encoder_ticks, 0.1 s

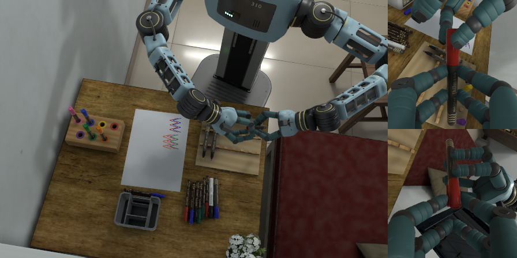R joints 87 4 -80 60 130 -60 -94, 497 189 217, -21 83 -52, -65 28 70, 10, tips 19 -11 129, 19 15 131, -19 5 127, -19 -4 127. L joints 78 88 -81 120 -50 49 -122, 446 208 167, 28 -76 -59, -78 -54 32, 7, tips 19 11 130, 19 -11 130, -19 -12 130, -19 11 130. Torso joints 577. Base. Camera 957 171 1235, -36 -13 -93, -44 90 4
3033,2094,1134,2731,3529,1366,975,10,19,-11,129,19,15,131,-19,5,127,-19,-4,127,2935,3049,1127,3408,1478,2601,660,7,19,11,130,19,-11,130,-19,-12,130,-19,11,130,577,0,0,2048

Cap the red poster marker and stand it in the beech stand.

3033,2099,1135,2734,3529,1363,975,0,19,26,100,19,-37,76,-19,-36,82,-19,37,82,2935,3045,1126,3410,1472,2598,669,7,19,13,130,19,-13,130,-19,-14,130,-19,13,130,577,0,0,2048
